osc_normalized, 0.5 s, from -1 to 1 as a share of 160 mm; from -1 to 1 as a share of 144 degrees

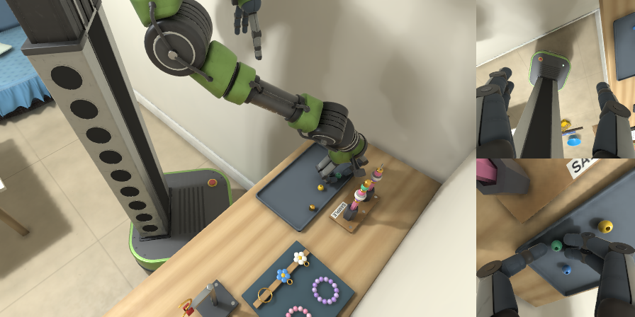R 521 -288 7, 5 1 -100, -99 -12 -5, 22, tips 0 -20 129, 12 19 131, -12 19 130. L 318 24 255, 2 -2 -100, 18 -98 2, 126, tips 0 75 145, 12 -74 147, -12 -74 147. Base. Camera 202 -733 669, 6 64 -77, 99 -13 -3

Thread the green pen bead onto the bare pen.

[0.000, 0.000, 0.000, 0.000, 0.000, 0.000, 0.79, 0.000, 0.025, 0.000, 0.000, -0.036, 0.001, 0.000, -0.021, 0.002, 0.000, 0.000, 0.000, 0.000, 0.000, 0.000, -1.00, 0.000, 0.000, 0.000, 0.000, 0.000, 0.000, 0.000, 0.000, 0.000, 0.000, 0.000, 0.000]
